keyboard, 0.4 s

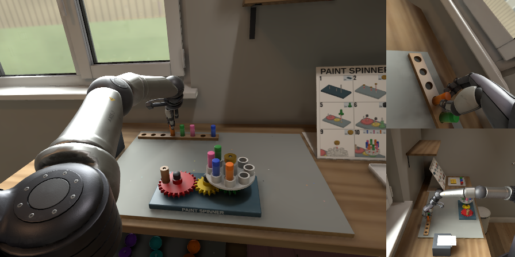R -104 369 819, 0 100 0, -18 0 98, 13, tips 13 27 104, 20 53 105, 5 52 105, -8 35 51. Base. Camera 435, -3 43 90, 100 6 0

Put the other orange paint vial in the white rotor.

> d20 r49 s33 q1 x13 index 0 -1 0
